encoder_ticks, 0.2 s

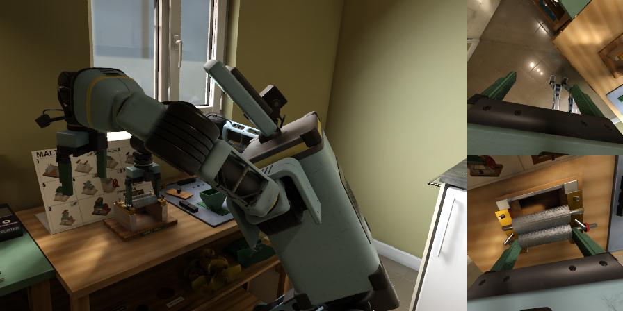R joints 134 14 -104 76 -76 83 92, 579 -58 119, 0 0 -100, -53 -85 0, 100. L joints -1 135 47 86 126 -96 28, 506 351 338, 0 0 -100, 0 -100 0, 110. Torso joints 345. Base. Camera 32 978 627, 20 -94 -28, -97 -23 7
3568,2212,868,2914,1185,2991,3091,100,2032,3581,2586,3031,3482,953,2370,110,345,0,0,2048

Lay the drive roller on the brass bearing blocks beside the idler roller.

3567,2212,868,2916,1185,2991,3092,90,2032,3580,2586,3032,3482,953,2371,110,345,0,0,2048
